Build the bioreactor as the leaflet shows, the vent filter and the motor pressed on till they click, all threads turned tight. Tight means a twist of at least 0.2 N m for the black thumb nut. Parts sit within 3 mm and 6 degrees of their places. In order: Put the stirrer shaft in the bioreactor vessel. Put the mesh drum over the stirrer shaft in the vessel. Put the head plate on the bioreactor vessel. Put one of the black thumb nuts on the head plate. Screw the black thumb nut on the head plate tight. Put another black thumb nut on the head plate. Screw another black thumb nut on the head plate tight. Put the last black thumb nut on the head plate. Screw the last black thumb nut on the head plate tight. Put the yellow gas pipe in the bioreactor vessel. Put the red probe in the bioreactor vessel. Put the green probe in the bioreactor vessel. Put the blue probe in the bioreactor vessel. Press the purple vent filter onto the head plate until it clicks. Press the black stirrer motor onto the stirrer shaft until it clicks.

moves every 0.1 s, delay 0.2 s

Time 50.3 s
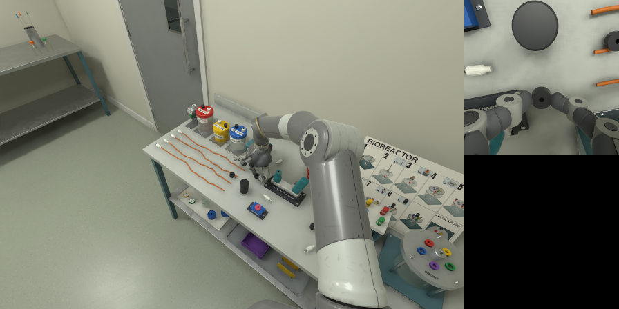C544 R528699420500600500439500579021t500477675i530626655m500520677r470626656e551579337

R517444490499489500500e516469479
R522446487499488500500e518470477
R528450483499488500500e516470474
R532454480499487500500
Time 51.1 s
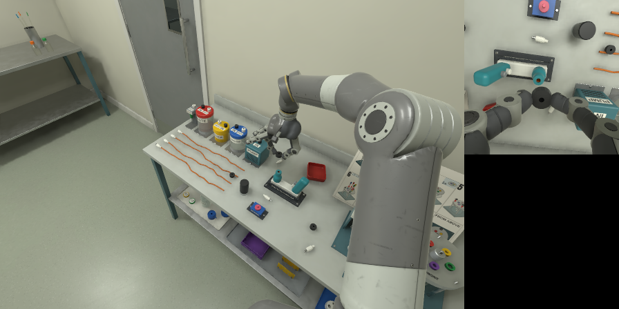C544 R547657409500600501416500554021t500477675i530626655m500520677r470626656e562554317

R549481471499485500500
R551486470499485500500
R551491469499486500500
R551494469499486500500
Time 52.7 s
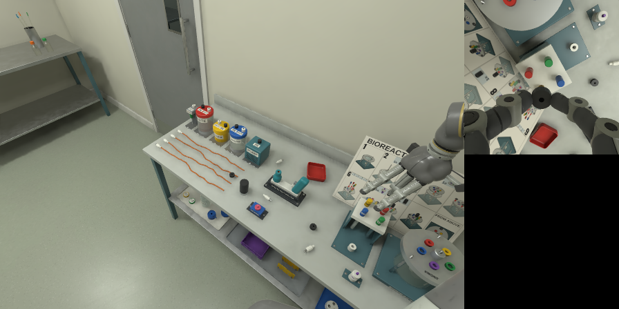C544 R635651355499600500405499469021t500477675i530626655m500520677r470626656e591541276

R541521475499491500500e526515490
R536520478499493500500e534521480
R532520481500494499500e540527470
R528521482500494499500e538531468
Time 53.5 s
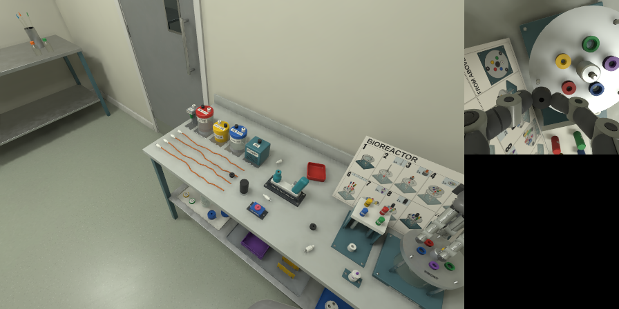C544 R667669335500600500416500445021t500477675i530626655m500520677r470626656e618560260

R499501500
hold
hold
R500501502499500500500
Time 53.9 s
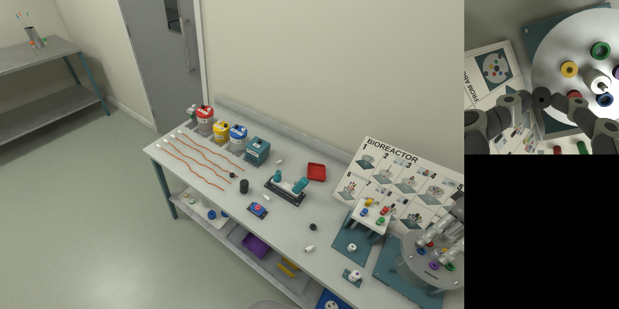C544 R668673335500600500417500445021t500477675i530626655m500520677r470626656e620563259

R499502503
R499504502
R500505500
R500506500
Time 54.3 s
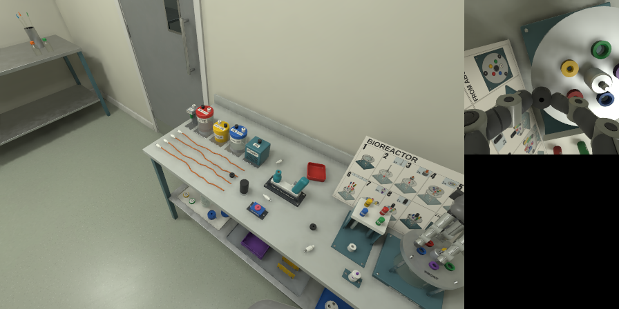C544 R668674335499600499417499445021t500477675i530626655m500520677r470626656e620563260

R500506500
R500505500
R500503500500503500500
R500501500500522500500
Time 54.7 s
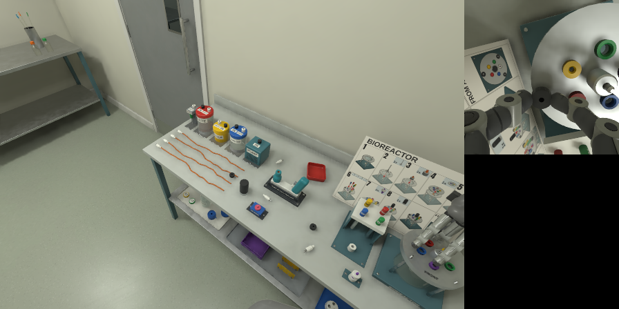C544 R668677335500600499417499445021t500477675i530626655m500520677r470626656e621564260

R501501500500541500500
R500501500500549500500e496496507
R500500500500551500500
R501501500500551500500
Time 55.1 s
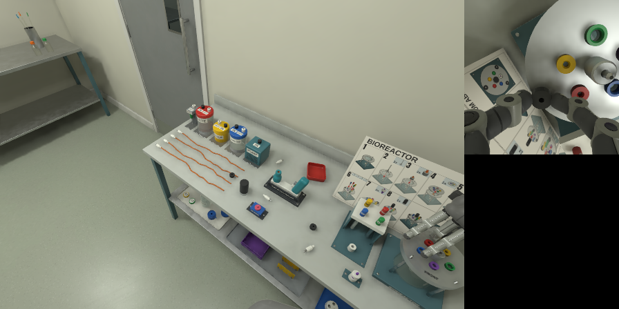C544 R668677336499600500403499475020t500477675i530626655m500520677r470626656e620563262

R500501500500550500500
R500500499500550500500
R500501499500551500500e494495507
R500501499500551500500
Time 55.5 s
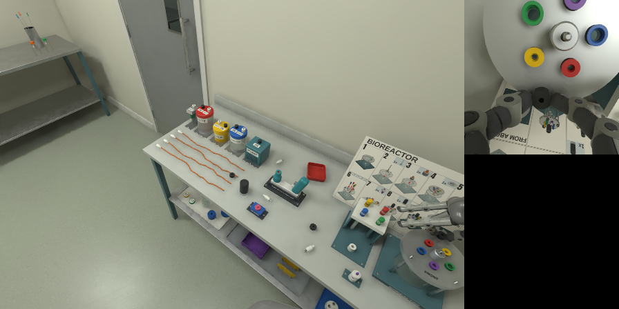C544 R669677336499600500414499551020t500477675i530626655m500520677r470626656e617561266

R500500499500550500500
R500501499500550500500
R499501499500550500500
R499500499500550500500e492495509
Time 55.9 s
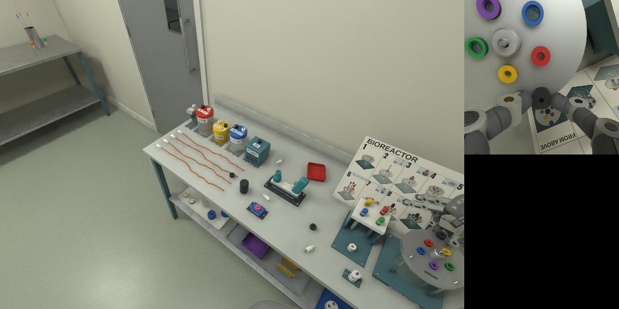C544 R669677335499600501475499597020t500477675i530626655m500520677r470626656e614558270

R499501500500551500500
R499501500500551500500
R499500500500551500500
R499501500500552500500
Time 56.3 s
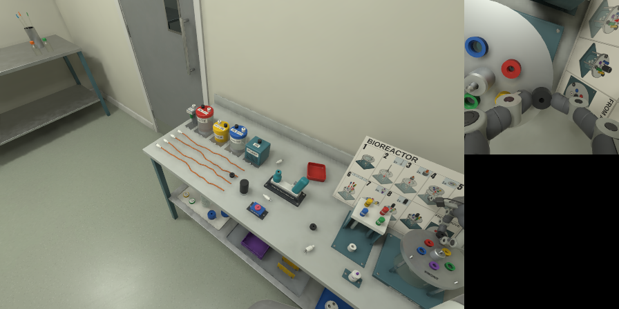C544 R669677335500600501551499586020t500477675i530626655m500520677r470626656e610555275

R499501500500552500500e491497512
R499500500500552500500
R499501500500553500500
R499501501499553500500
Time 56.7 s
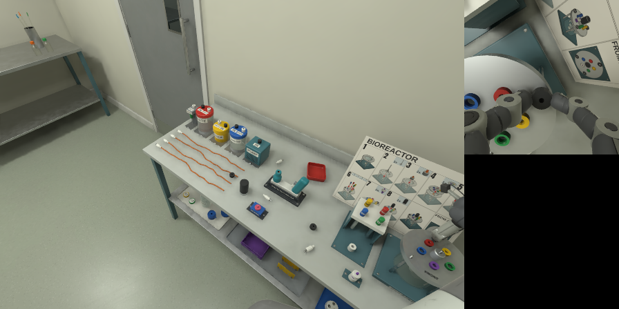C544 R669677335501600501597499522020t500477675i530626655m500520677r470626656e606554280

R499501501499553500500e492500513
R499501501500552499500
R499500501500553499500
R499501501500554500500
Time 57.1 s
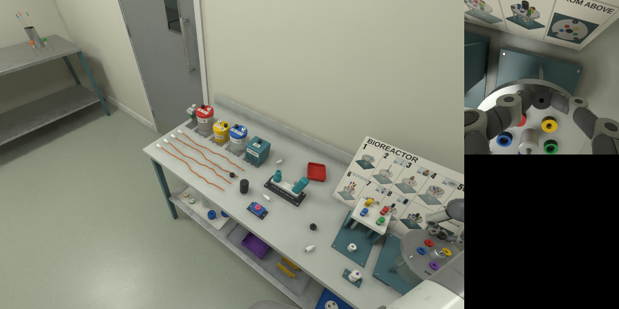C544 R668677334501600499582499443020t500477675i530626655m500520677r470626656e602553286

R500501501500555500500
R500501501500556500500
R500501501500556500500e493504514
R500501501500555500500
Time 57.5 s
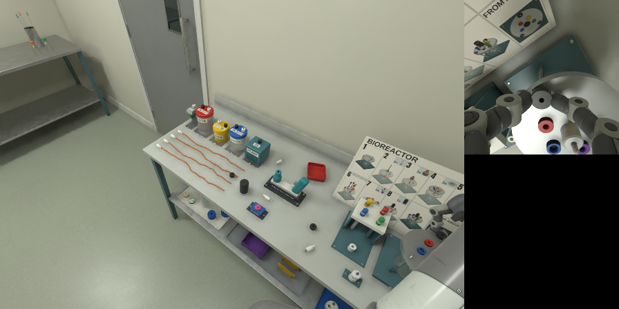C544 R668677335501600499513499401020t500477675i530626655m500520677r470626656e597553294

R501501501500555500500
R500501501499555500500
R500501501499551500500
R501501500500538500500e495504509
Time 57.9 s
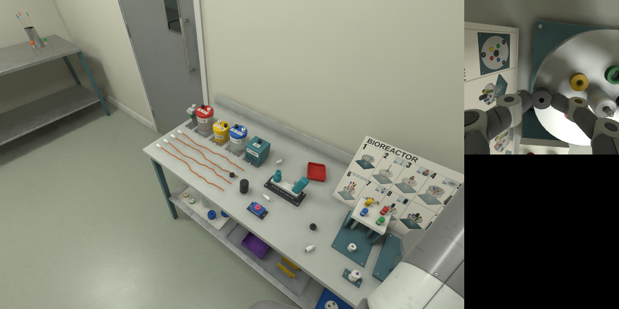C544 R668677335500600499433499426020t500477675i530626655m500520677r470626656e593555300

R500501500500526500500
R500501500500522500500e492506514
R500501500500521500500e483514528
R500501500500519500500e480519534
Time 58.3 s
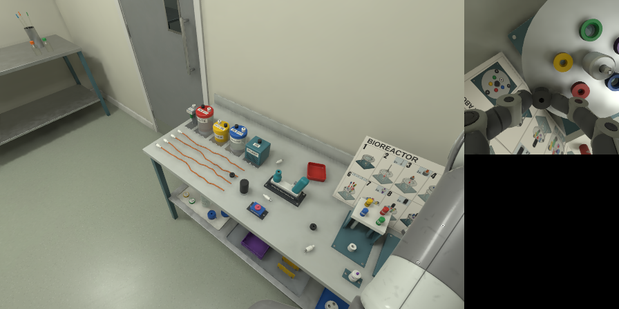C544 R668677336499600499402499479020t500477675i530626655m500520677r470626656e590557306

R500501500500511500500
hold
hold
hold
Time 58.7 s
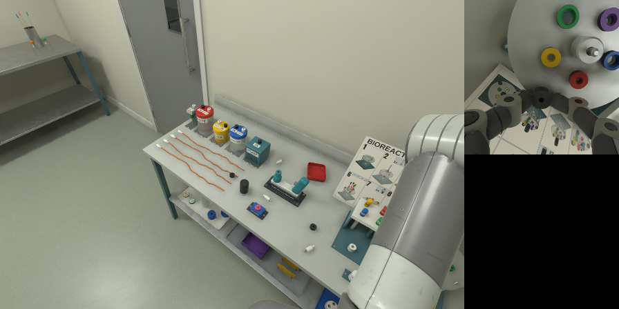C544 R669678335499600500400499506020t500477675i530626655m500520677r470626656e584563316

R499500500t500505499m500492498e496504505
R499499500500497500500t500501500m500498500e494505507
R499499500500482499500t500499500m500501500e497500501
R499499499500466499500t500498500m500502500
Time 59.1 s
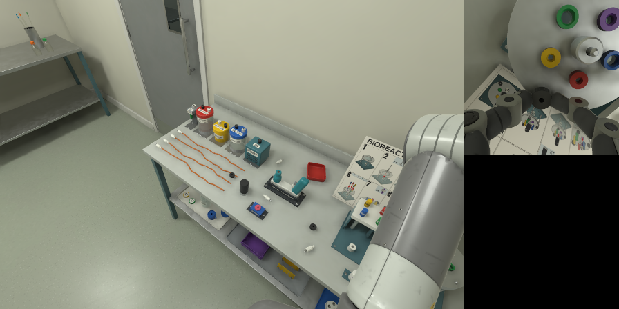C544 R668678335499600500400499505021t500476675i530626655m500520677r470626656e583564317

R500498497500457499500t500497500m500504500
R500497498500450500500
R500496500500446500500
R500496500500444500500t500499500m500502500
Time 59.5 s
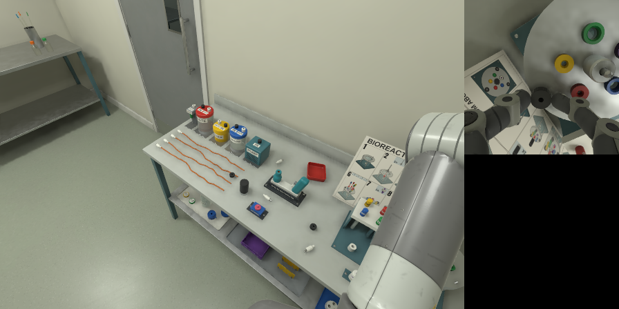C544 R668677335500600500408500461026t500474676i530626655m500523678r470626656e583561314

R501497499500444501500t500498500i500499501m500502500r500499501
R501498500500444501500
R500500500501445500500m500502500
R500500500501444500500t500499500i500499501r500499501
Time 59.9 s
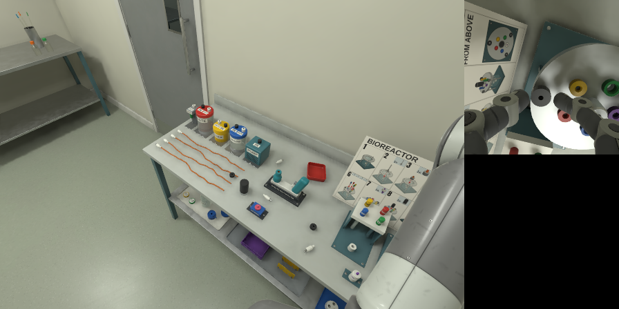C544 R668675335500600499469499405030t500472676i530626655m500526678r470626656e588556306

R500500500500444500500e513495481
R501500500500444500500
R501499500500445501500
R500500500500446501500
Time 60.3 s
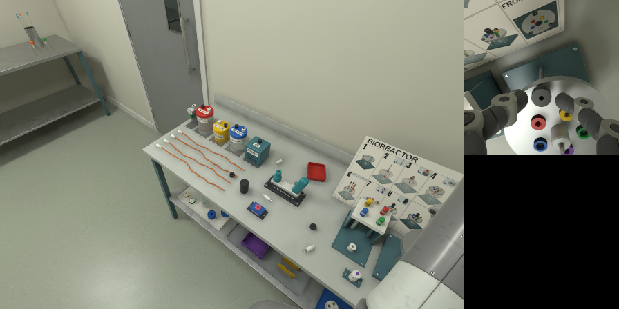C544 R668676335500600500553500415033t500471676i530625657m500527678r470625657e593554298

R499501500500447500500
R499500500500447500500
R500499500500447500500
R500500500500447501500
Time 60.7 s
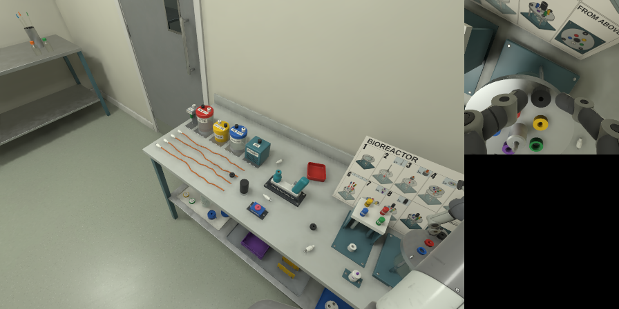C544 R668676335500600500599500484034t500471676i530625657m500528678r470625657e597553292

R500500500500447501500
R500500501500447500500
R499500500500447500500
R499500500500447501500
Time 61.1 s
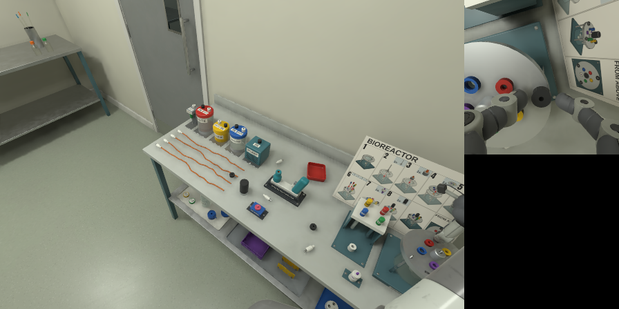C544 R668675335500600500578500563034t500471676i530625657m500528678r470625657e601553286

R500500500500447501500e512503485
R500501500500448500500
R500500499500447500500
R499500500500447500500
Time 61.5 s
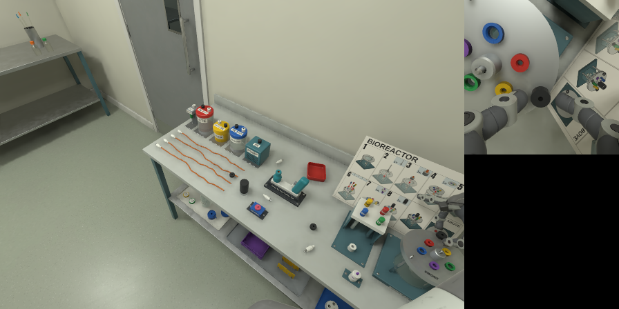C544 R668675335500600500506500600034t500471676i530625657m500528678r470625657e606554280

R500500500500447500500
R500500500500447501500
R500500500500449501500
R500501499500450500500
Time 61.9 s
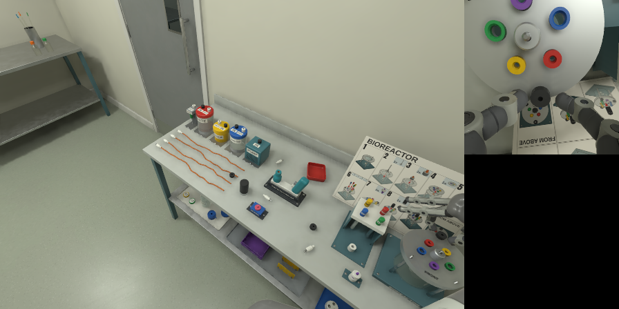C544 R668676335500600500431501572034t500471676i530625657m500528678r470625657e609555275

R499502499500451500500e512508484
R499503500500455500500
R501502500500469500500
R500501500500482500500
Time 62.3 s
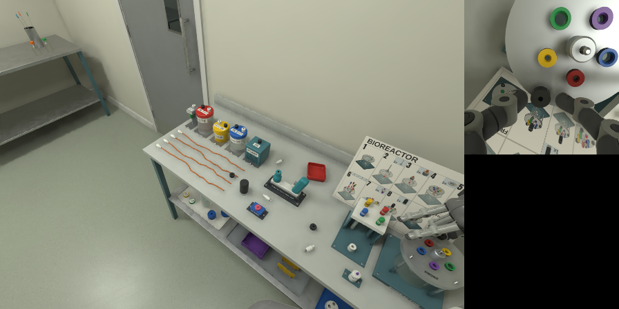C544 R668676335500600500400500502034t500471676i530625657m500528678r470625657e614557269

R499501500500487500500
R500501500500488500500
R501501500500488501500
R500501500500488501500e506505493
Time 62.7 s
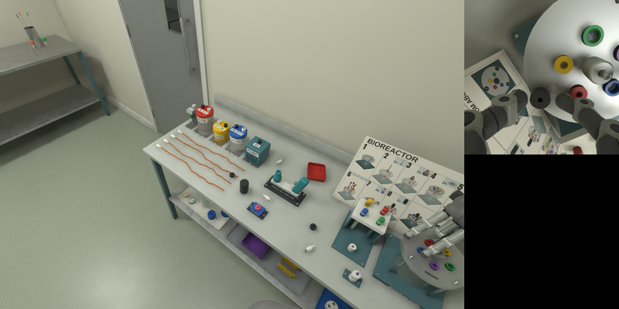C544 R668677335500600500406500465034t500471676i530625657m500528678r470625657e616559266

R500501500500488500500e507506489
R499502499500487500500e514513483
R499501500500489500500e519521475
R501500500
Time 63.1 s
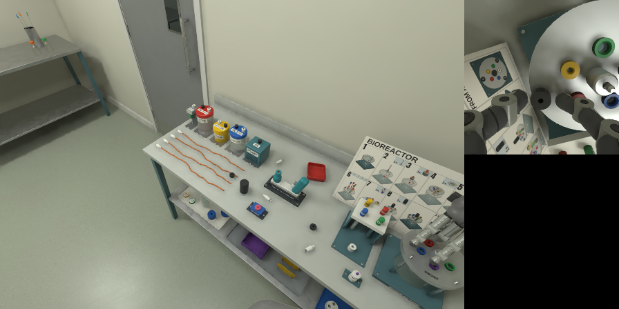C544 R668677335500600500416500446034t500471676i530625657m500528678r470625657e620563262

R501500500500499500500
hold
hold
Rt500507500m500491500
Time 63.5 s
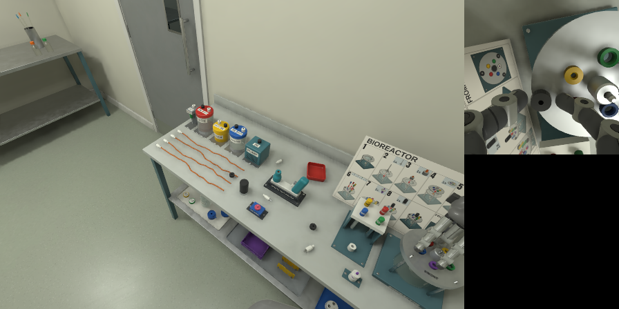C544 R668677335500600500420500439034t500471676i530625657m500528678r470625657e623566258

hold
hold
Rt500504500
Rt500506499m500495500
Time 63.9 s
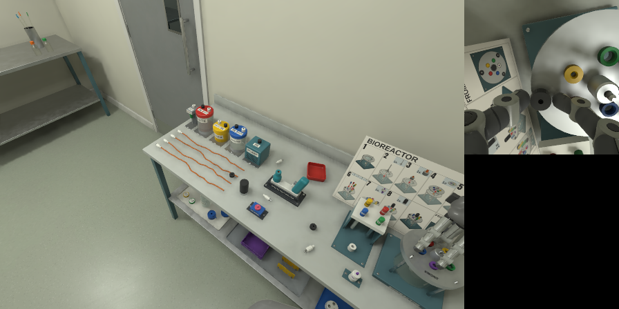C544 R668677335500600500420500440024t500474676i530625657m500522678r470625657e623566258

Rt500507499m500492500
Rt500508498m500490499
Rt500509497m500488498
Rt500510495m500487495
Rt500511495m500487494
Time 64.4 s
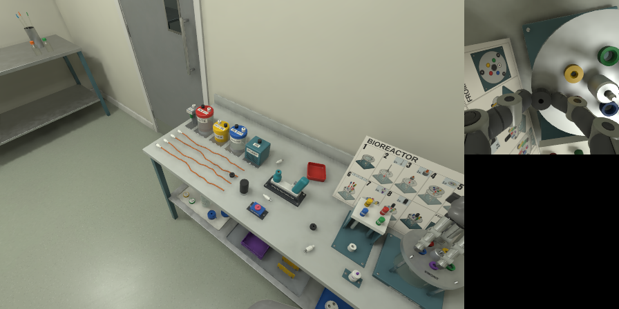C544 R668677335500600500420500440021t500476677i530625657m500520680r470625657e623566258

hold
hold
R500499500501521500500
R499499500500542500500e492490509
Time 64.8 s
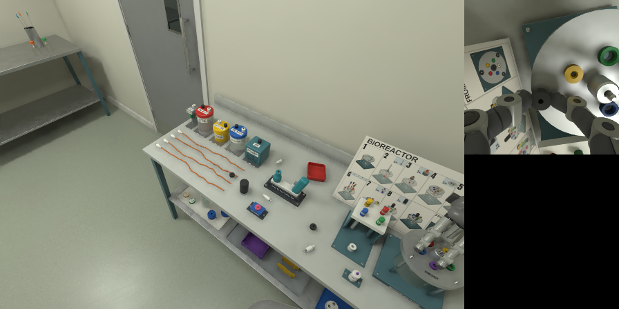C544 R668677335500600499420499440020t500476676i530625657m500520679r470625657e623567258

R499499500500549499500e484482520
R499499500500551499500
R499498500500551500500
R500499500500551500500t500502500m500498499
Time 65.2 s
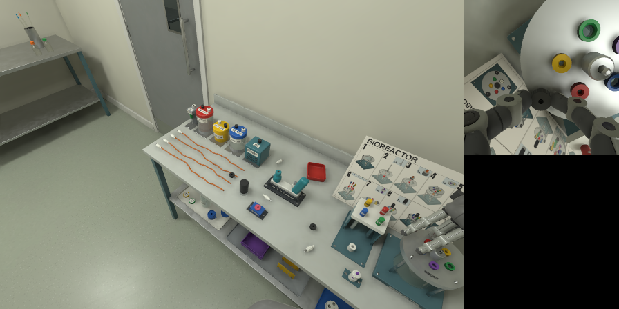C544 R668678335500600500401500486020t500476676i530625657m500520678r470625657e619562262

R500499500500551500500
R499499500500551499500t500504501m500496499
R500499500500551500500t500506500m500493498
R500499501500551500500t500507499m500491498
